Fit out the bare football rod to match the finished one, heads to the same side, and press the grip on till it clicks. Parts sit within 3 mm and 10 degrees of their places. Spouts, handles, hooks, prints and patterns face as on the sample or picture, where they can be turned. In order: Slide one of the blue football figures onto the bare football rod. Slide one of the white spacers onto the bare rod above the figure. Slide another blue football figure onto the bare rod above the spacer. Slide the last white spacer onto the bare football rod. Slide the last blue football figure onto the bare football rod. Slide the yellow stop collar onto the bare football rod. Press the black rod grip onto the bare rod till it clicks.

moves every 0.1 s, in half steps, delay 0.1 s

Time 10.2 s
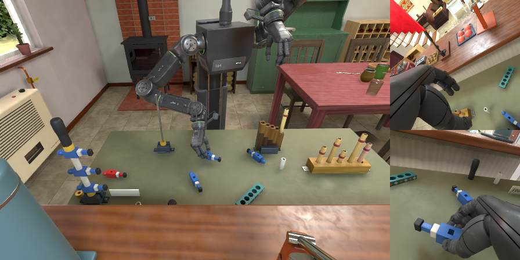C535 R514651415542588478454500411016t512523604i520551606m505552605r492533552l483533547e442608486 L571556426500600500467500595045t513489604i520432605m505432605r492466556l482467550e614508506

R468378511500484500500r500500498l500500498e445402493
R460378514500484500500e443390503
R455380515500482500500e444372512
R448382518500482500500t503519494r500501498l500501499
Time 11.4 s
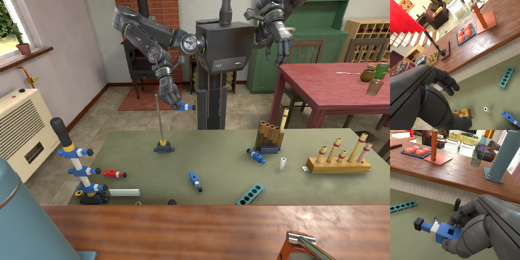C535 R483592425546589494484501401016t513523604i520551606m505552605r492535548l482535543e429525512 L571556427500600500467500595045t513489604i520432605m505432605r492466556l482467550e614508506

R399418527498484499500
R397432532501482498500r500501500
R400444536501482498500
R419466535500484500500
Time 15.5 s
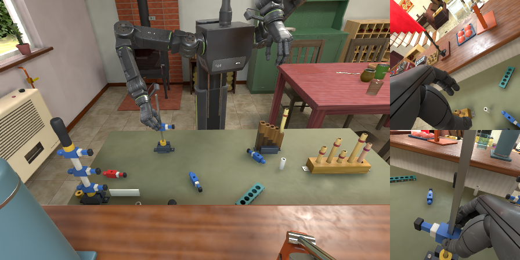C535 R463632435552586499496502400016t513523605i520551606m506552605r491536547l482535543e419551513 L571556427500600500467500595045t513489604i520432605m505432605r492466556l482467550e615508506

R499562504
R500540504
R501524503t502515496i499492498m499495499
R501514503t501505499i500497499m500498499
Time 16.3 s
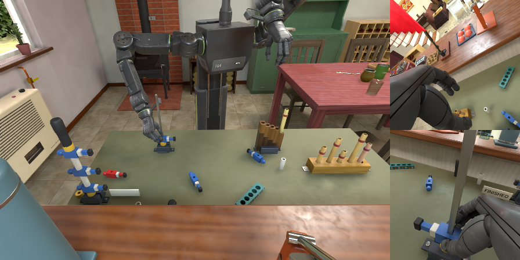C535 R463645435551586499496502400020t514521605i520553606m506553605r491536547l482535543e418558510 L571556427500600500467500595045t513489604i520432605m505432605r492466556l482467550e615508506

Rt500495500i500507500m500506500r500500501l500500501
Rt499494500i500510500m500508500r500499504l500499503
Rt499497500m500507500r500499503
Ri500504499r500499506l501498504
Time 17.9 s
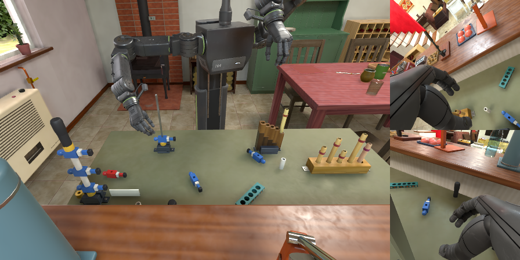C535 R459618417552585507512501401038t513514605i520564605m506564605r492534555l482533550e419563506 L571556427500600500467500595045t513489604i520432605m505432605r492466556l482467550e615508506

R566424416499482497500
R576432418499482497500
R585440422498484499500
R594446425498484499500
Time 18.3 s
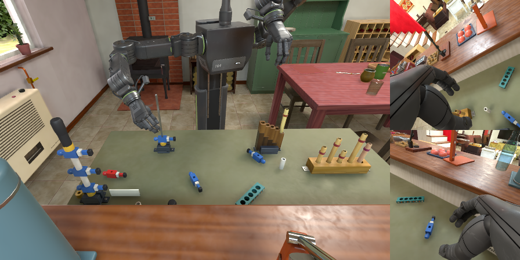C535 R470605402553584514523501403038t513514605i520564605m506564605r492534555l482533550e424564489 L571556427500600500467500595045t513489604i520432605m505432605r492466556l482467550e615508506

R602454433499484497500
R611462438499484497500
R616472447499484497500e568496411 Le497502497
R620480453499484497500
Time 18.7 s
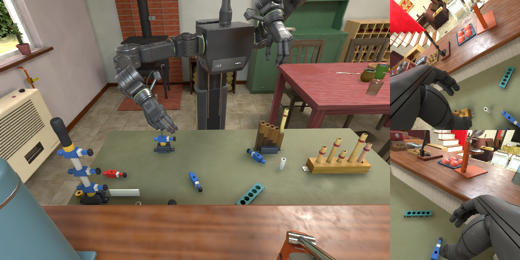C535 R488597390552583519533501406038t513514605i520564605m506564605r492534555l482533550e435565472 L571556427500600500467500595045t513489604i520432605m505432605r492466556l482467550e615508506

R623488461499484497500
R627498468501484498500
R628508476501484498500
R630516483499484497500
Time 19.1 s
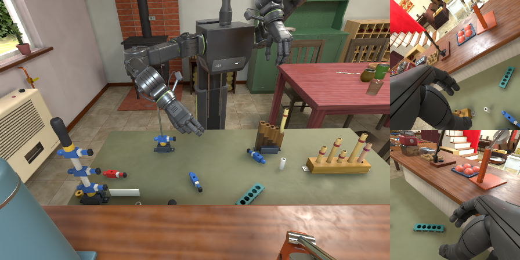C535 R510596383551583525542501409038t513514605i520564605m506564605r492534555l482533550e449565459 L571556427500600500467500595045t513489604i520432605m505432605r492466556l482467550e614508506

R628522491499482497500e582508451
R627530499499482497500
R624538506499484497500
R622544512499484497500
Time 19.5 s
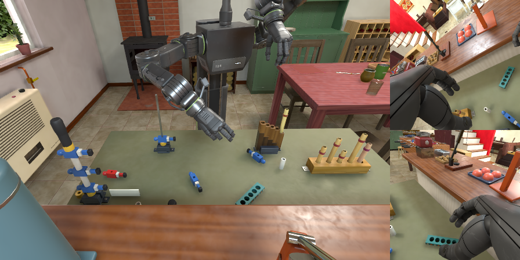C535 R532601381549582531552501415038t513514605i520564605m506564605r492534555l482533550e463567451 L571556427500600500467500595045t513489604i520432605m505432605r492466556l482467550e614508506

R620550518501484498500
R616556522501484498500
R612564527500486500500
R606570531e574530488
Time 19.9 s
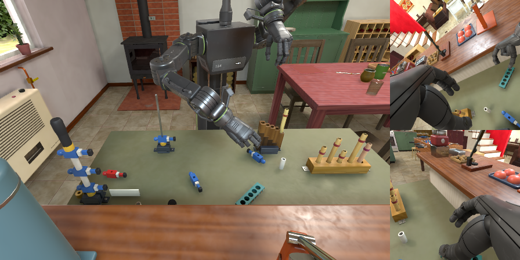C535 R553610383546581536561501420038t513514605i520564605m506564605r492534555l482533550e477573447 L571556427500600500467500595045t513489604i520432605m505432605r492466556l482467550e614508506

R600574535498496499500
R595580538
R586586538
R579592540
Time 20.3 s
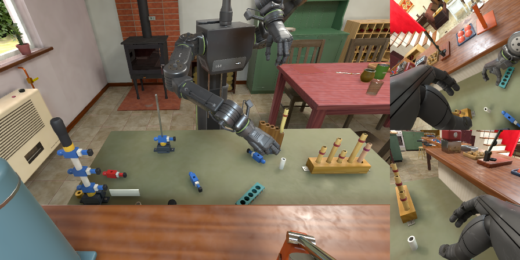C535 R571624389545581537563500422038t513514605i520564605m506564605r492534555l482533550e488579446 L571556427500600500467500595045t513489604i520432605m505432605r492466556l482467550e614508506

R565590537 L501500503
R548582530
R530560523
R515532512
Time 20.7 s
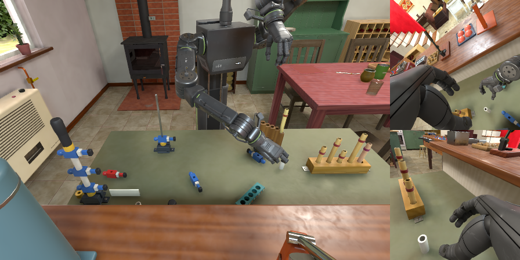C535 R581638394546581537563500422038t513514605i520564605m506564605r492534555l482533550e495586447 L571556427500600500467500595045t513489604i520432605m505432605r492466556l482467550e614508506

R504510506
R500502504500500500500
hold
hold
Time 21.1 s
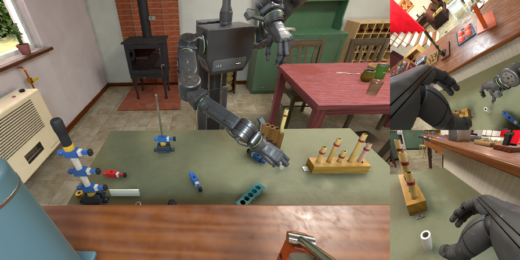C535 R583642395546581537563500422038t513514605i520564605m506564605r492534555l482533550e497588448 L571556427500600500467500595045t513489604i520432605m505432605r492466556l482467550e614508506

R512506513
R523516524e516502502
R532528532
R534536533
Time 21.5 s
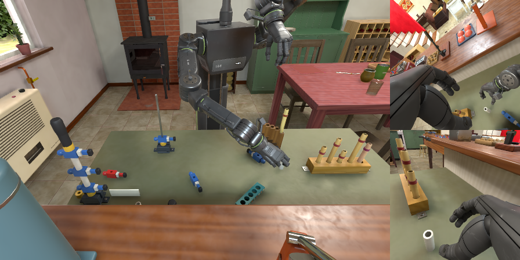C535 R585644397546581537563500422038t513514605i520564605m506564605r492534555l482533550e499589449 L571556427500600500467500595045t513489604i520432605m505432605r492466556l482467550e614508506

R531538530
R526536526t500504500i500498500m500497500
R518530520t500507500i500495500m500495500
R513522516m500495500
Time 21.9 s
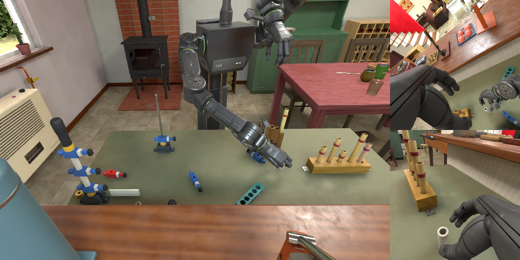C535 R590651402546581537563500422035t513515605i520563605m506563605r492534555l482533550e503593450 L571556427500600500467500595045t513489604i520432605m505432605r492466556l482467550e614508506

Rt500506500i500495500m500495500
Rt500505500i500495500m500495500
Rt500505500i500495500m500495500
Rt500505500i500495500m500495500
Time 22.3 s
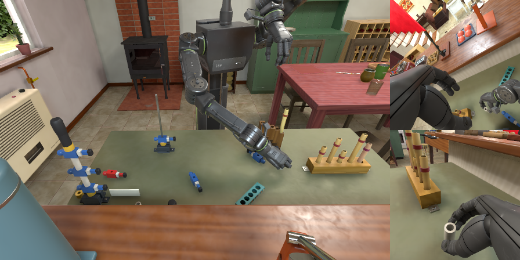C535 R592653403546581537563500422021t513523605i520557605m506556605r492534555l482533550e504593451 L571556427500600500467500595045t513489604i520432605m505432605r492466556l482467550e614508506

Rt500505500i500495500m500495500
Rt500505500i500495500m500495500
Rt500501500i500497500m500495500
Rt500505498i500499499m500499499
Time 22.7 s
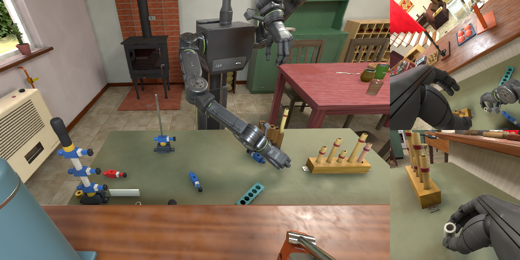C535 R592653403546581537563500422013t513526605i520552606m506551606r492534555l482533550e504593451 L571556427500600500467500595045t513489604i520432605m505432605r492466556l482467550e614508506

Rt501510497i499497499m499498498r500500499l500500499
Rt501515495i499495498m499496497r500500497l500500498
Rt501513496l501500498
Ri499493498m500494498l501500498
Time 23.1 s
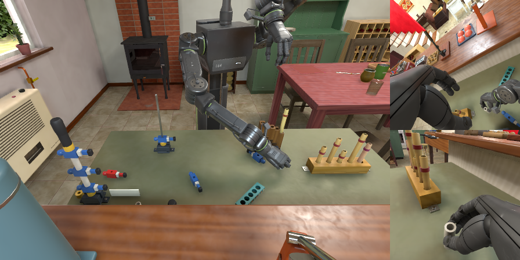C535 R592653403546581537563500422011t513528604i520553605m505552605r492534554l482533549e504593451 L571556427500600500467500595045t513489604i520432605m505432605r492466556l482467550e614508506

Rr500500498l501500498
Rr500500498l500500498
Rr500500498l500500498
hold
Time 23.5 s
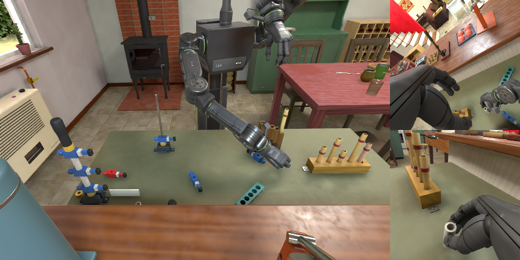C535 R592653403546581537563500422011t513528604i520552605m505551605r492534551l482533545e504593451 L571556427500600500467500595045t513489604i520432605m505432605r492466556l482467550e614508506

Rr500500498l500500498
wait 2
R493476506500502500500r500501498l500501499
R484452509500504500500
R463424511499508502500
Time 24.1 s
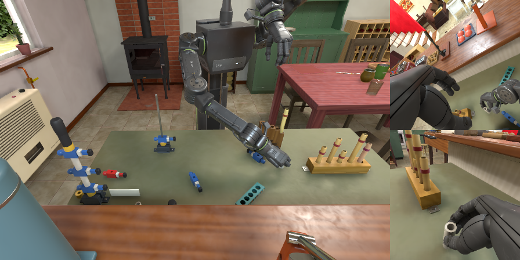C535 R591650403546581536562500422011t513528604i520552605m505551605r492534548l482534544e500591450 L571556427500600500467500595045t513489604i520432605m505432605r492466556l482467550e614508506

R443406514499510502500e415408470
R424398519499510502500
R411400525500510500500
R404404526500512500500
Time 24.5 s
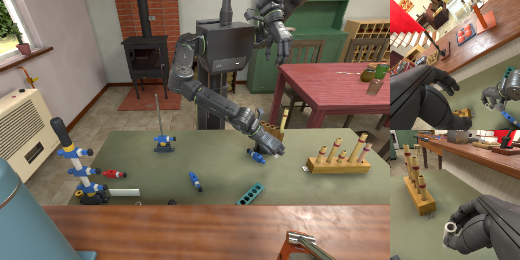C535 R579634405548582532557499418011t513528604i520552605m505551605r492535548l482534543e483574446 L571556427500600500467500595045t513489604i520432605m505432605r492466556l482467550e614508506

R401408527501512503500
R398412528501512503500e395428531
R394416529501510503500e392440543
R391418530499510502500
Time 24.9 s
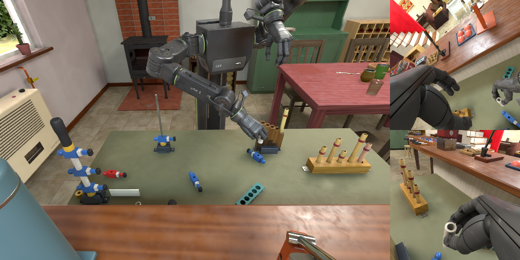C535 R563620409549582529551500414011t513528604i520552605m505551605r492535548l482534543e469563449 L571556427500600500467500595045t513489604i520432605m505432605r492466556l482467550e614508506

R389422529499510502500
R389424529499512502500
R388428528501512503500
R388432528501512503500
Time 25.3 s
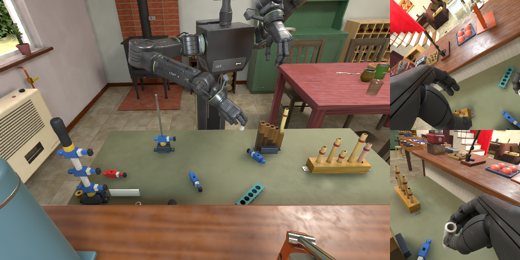C535 R544607413551582524544499410011t513528604i520552605m505551605r492535548l482534543e450556459 L571556427500600500467500595045t513489604i520432605m505432605r492466556l482467550e614509506

R385434530501510503500
R385434530499510502500
R382438531499510504500
R380440530500510504500
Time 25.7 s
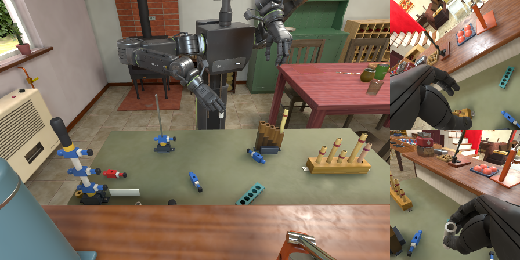C535 R521594418552583520537499407011t513528604i520552605m505551605r492535548l482534543e431559478 L571556427500600500467500595045t513489604i520432605m505432605r492466556l482467550e614509506

R379442529501510503500
R378444531501512503500
R378448531499512502500
R375452532499512502500
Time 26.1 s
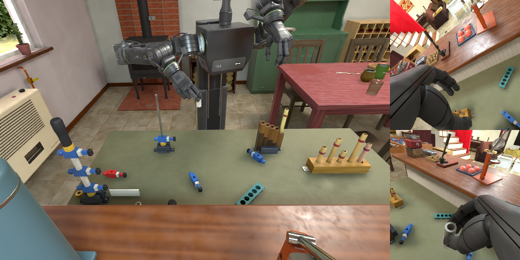C535 R500585423552584516530500405011t513528604i520552605m505551605r492535548l482534543e422565495 L571556427500600500467500595045t513489604i520432605m505432605r492466556l482467550e614509506

R373454532501510503500
R373456533500510504500e488544564
R373460533500510504500e491538561
R374464536501512503500e492518557
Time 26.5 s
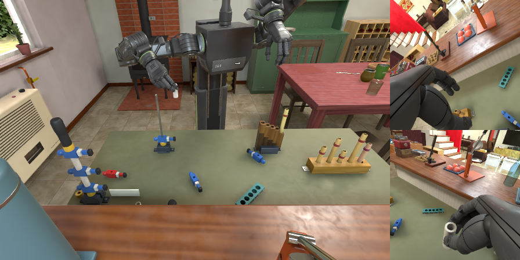C535 R480578427552584512524499403011t513528604i520552605m505551605r492535548l482534543e419571504 L571556427500600500467500595045t513489604i520432605m505432605r492466556l482467550e614509506

R378472536501512503500e492498559
R397480537501510503500e493494555
R422490534499506502500e495490550
R454496523499504502500
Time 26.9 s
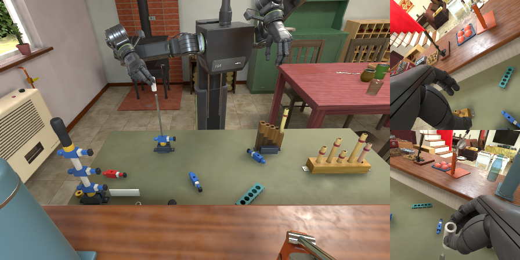C535 R459574434553585509517500401011t513528604i520552605m505551605r492535548l482534543e418573517 L571556427500600500467500595045t513489604i520432605m505432605r492466556l482467550e615509506

hold
hold
R499498502
hold
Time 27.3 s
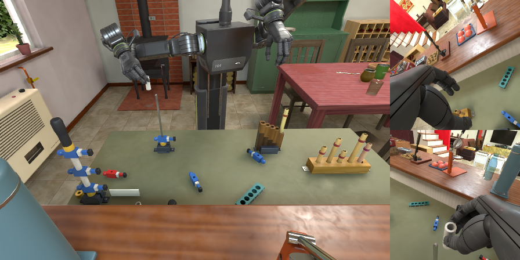C535 R456574435552585508516500401011t513528604i520552605m505551605r492535548l482534543e418572519 L571556427500600500467500595045t513489604i520432605m505432605r492466556l482467550e615509506

R502498505
R513500505
R525502508498500499500e499492508
R533508509496500500500e499490514
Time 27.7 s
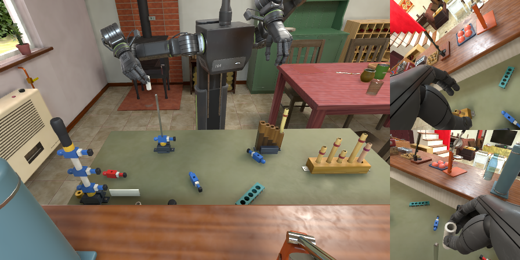C535 R458574435552585508516500401011t513528604i520552605m505551605r492535548l482534543e418572520 L571556427500600500467500595045t513489604i520432605m505432605r492466556l482467550e614509506

R533514509494500500500e499492519
R525518508
R513518505
R505518504498500499500
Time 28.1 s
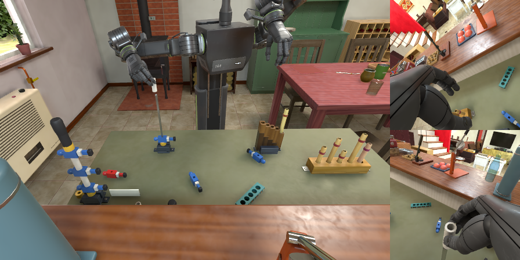C535 R462577436552585506516497401011t513528604i520552605m505551605r492535548l482534543e418571523 L571556427500600500467500595045t513489604i520432605m505432605r492466556l482467550e614509506

R501516503
R503516503
R503514503
R503514503t501511497i498493498m500494497r500501499l500501499
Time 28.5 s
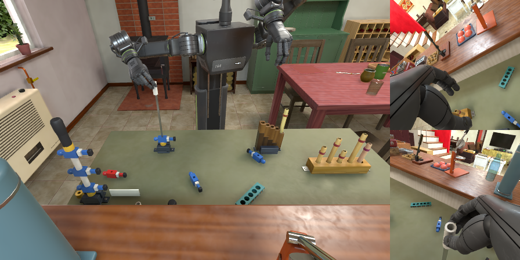C535 R462580436552585505516497401011t513528604i520552605m505551605r492535548l482534543e418571524 L571556427500600500467500595045t513489604i520432605m505432605r492466556l482467550e614509506

R501514503
hold
hold
hold
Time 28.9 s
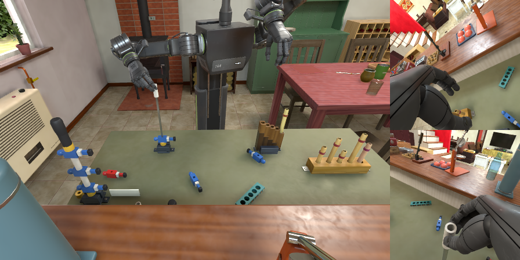C535 R462582436552585505516497401011t513528605i519552605m506551605r492535547l482535542e418571525 L571556427500600500467500595045t513489604i520432605m505432605r492466556l482467550e614509506

hold
hold
hold
R503498503
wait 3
R501518503
R501542503
R501568503
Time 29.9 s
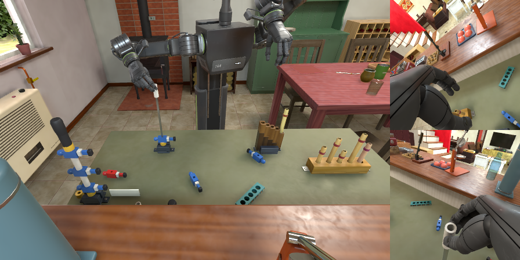C535 R463584436552585505516497401011t513528605i519552605m506551605r492535547l482535542e418572526 L571556427500600500467500595045t513489604i520432605m505432605r492466556l482467550e614509506

R501588503
R501602503e503512514
R500608504e504518512
R500608504
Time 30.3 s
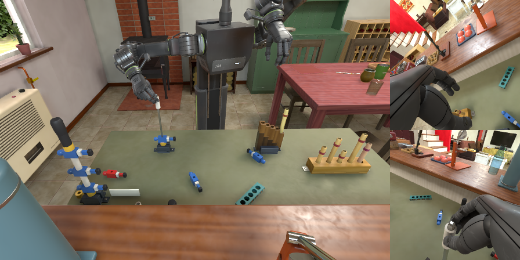C535 R462598436553585506516497401011t513528605i519552605m506551605r492535547l482535542e418573528 L571556427500600500467500595045t513489604i520432605m505432605r492466556l482467550e614509506

R500610504
R501606503
R501600503
R501584503
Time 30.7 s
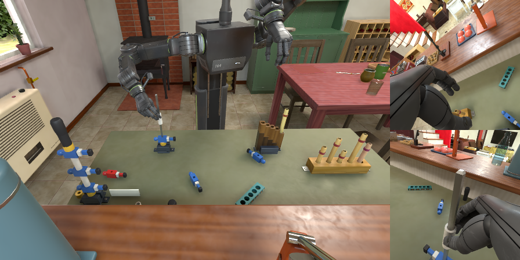C535 R463620436553585506516497401011t513528605i519552605m506551605r492535547l482535542e418575528 L571556427500600500467500595045t513489604i520432605m505432605r492466556l482467550e614508506

R500566504e502516490
R500542504e502512490
R501526503t500509497i500495498m500496498e501508492
R501516503t500503499i500498499m500499499
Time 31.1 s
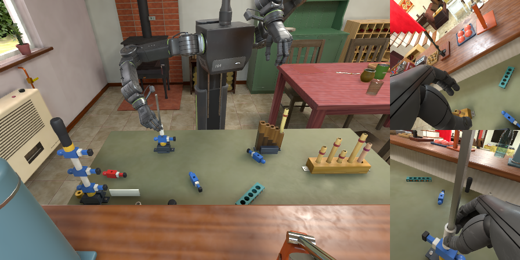C535 R462630436553585505516497401011t513528605i519552605m506551605r492535547l482535542e419577527 L571556427500600500467500595045t513489604i520432605m505432605r492466556l482467550e614509506

R501510503t500499500i500501500m500501500
Rt500498500m500501500
Rt500498500i499502500m500502500
Rt500497500i499502500m500503500
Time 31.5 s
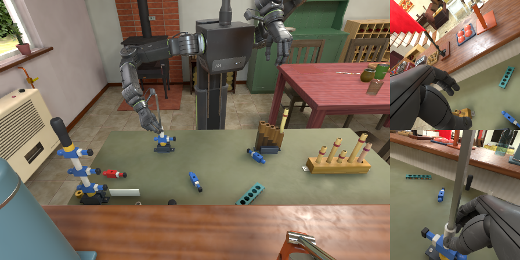C535 R462633436553585505516497401014t513526605i519554605m506552605r492535547l482535542e419577526 L571556427500600500467500595045t513489604i520432605m505432605r492466556l482467550e614508506

Rt500494500i500506500m500506500r500500501l500500501
Rt500493500i501506500m500507500r500498503l500499503
Ri501504500r500499505l500498505
Rr500499503l500499503
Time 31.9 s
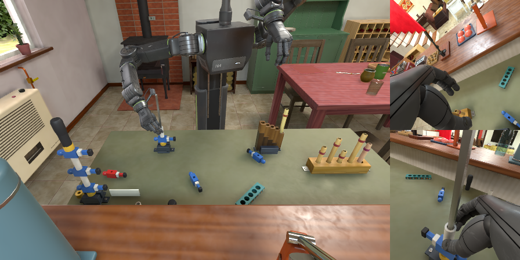C535 R462633436552585505516497401027t512520605i519559605m506559605r492534549l482534544e419577526 L571556427500600500467500595045t513489604i520432605m505432605r492466556l482467550e614508506

R499496502r500500502
R488480502r500500502l501500501
R477458499500502500500
R469428496502504501500
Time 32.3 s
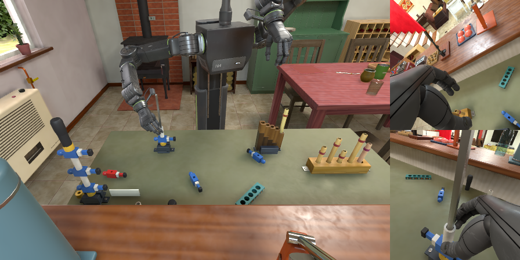C535 R461631436552585505516497401030t512518605i520560605m506560605r492534552l482533547e419577527 L571556427500600500467500595045t513489604i520432605m505432605r492466556l482467550e614508506

R469404496r500500502l500500501
R474388494501504503500l500500501e499488508
R481378494501504503500l500500501e499490504
R488374493501504503500r500500501l500500501
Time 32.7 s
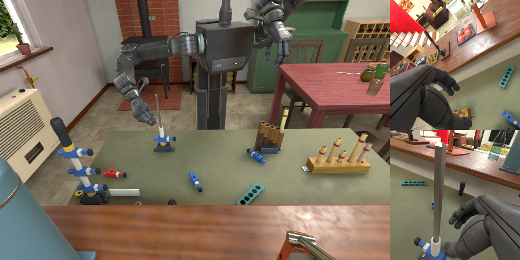C535 R456615434552585505513498401030t512518605i520560605m506560605r492534554l482533548e418575529 L571556427500600500467500595045t513489604i520432605m505432605r492466556l482467550e614508506

R494372493501504503500l500500501
R501372492502504501500l500500501
R508374490502506501500
R522384483502506501500e497480449
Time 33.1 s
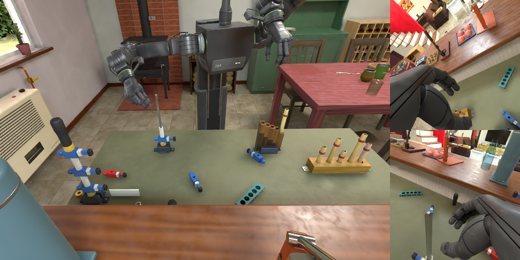C535 R454593433551586504510499401030t512518605i520560605m506560605r492534555l482533549e418571525 L571556427500600500467500595045t513489604i520432605m505432605r492466556l482467550e614508506

R535398477e498480439
R534422475502502501500e500484440
R526442478500502500500
R513466488500502500500
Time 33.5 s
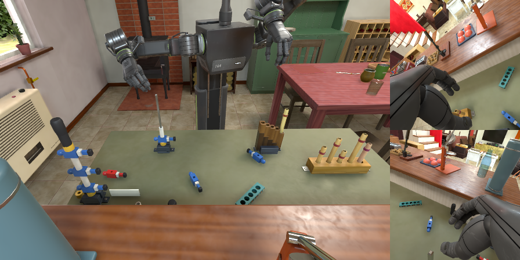C535 R459576428550587504508500400030t512518605i520560605m506560605r492534555l482533550e418568516 L571556427500600500467500595045t513489604i520432605m505432605r492466556l482467550e614508506

hold
hold
hold
hold
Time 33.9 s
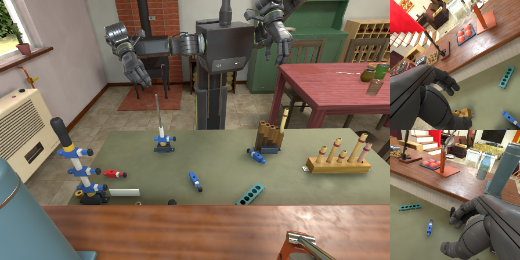C535 R460573427550586504507500400030t512518605i520560605m506560605r492534555l482533550e418567514 L571556427500600500467500595045t513489604i520432605m505432605r492466556l482467550e614508506

hold
hold
B500499503
B500497512
B500495525
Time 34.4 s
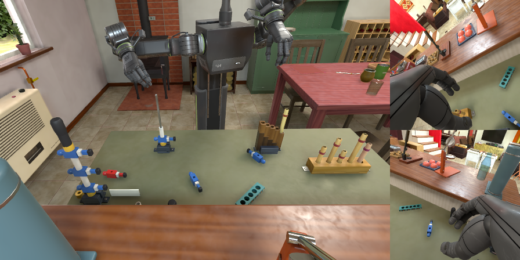C535 R461573426550586504509500400030t512518605i520560605m506560605r492534555l482533550e418567512 L572556427500600500466500594045t513489604i520432605m505432605r492466556l482467550e615508507

B501492538
B501489550
B501487560
B501486567
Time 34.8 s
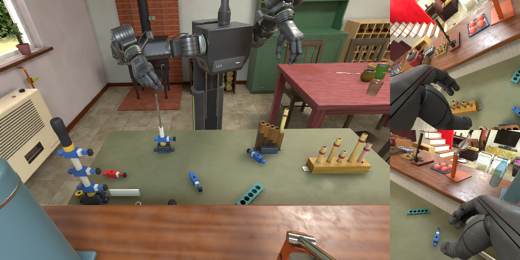C535 R474573416549586510520500402030t512518605i520560605m506560605r492534555l482533550e420567500 L584556430500600500455500589045t513489604i520432605m505432605r492466556l482467550e616509513

B502485571
B502485574
R503498503 B502485574
B501485572
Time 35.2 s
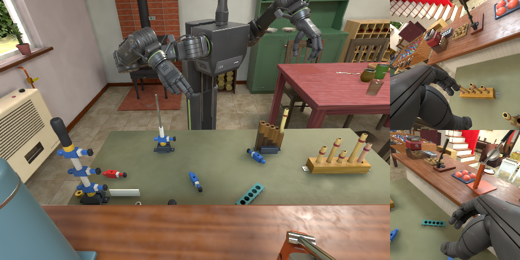C535 R504573401545586522544500410030t512518605i520560605m506560605r492534555l482533550e432567466 L607556442500600500434500575045t513489604i520432605m505432605r492466556l482467550e618508532

B501485567
B501487560
B501489550
B501492539
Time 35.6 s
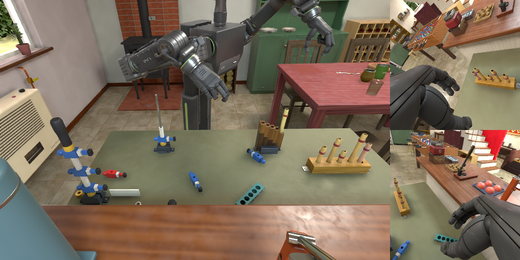C535 R528573394540586530560500420030t512518605i520560605m506560605r492534555l482533550e445567445 L621556454500600500422500562045t513489604i520432605m505432605r492466556l482467550e615508544

B501495527
B500497514
hold
hold
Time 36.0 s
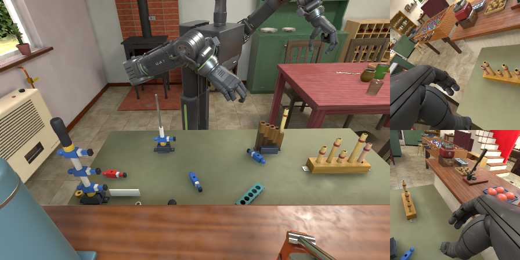C535 R535573394538587532564500423030t512518605i520560605m506560605r492534555l482533550e449567440 L625556458500600500418500558045t513489604i520432605m505432605r492466556l482467550e614508548

hold
hold
hold
R509512506500492500500t500497500i500503500m500503500
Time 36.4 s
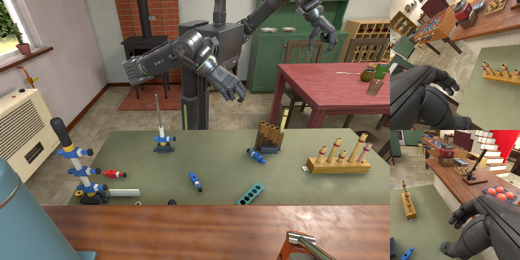C535 R535573394539586532564500423030t512518605i520560605m506560605r492534555l482533550e449567440 L625556458500600500418500558045t513489604i520432605m505432605r492466556l482467550e614508548

R518526509500484500500t500493500i500507500m500507500
R530544512500472500500
R540556514498464499500
R548564515497460501500
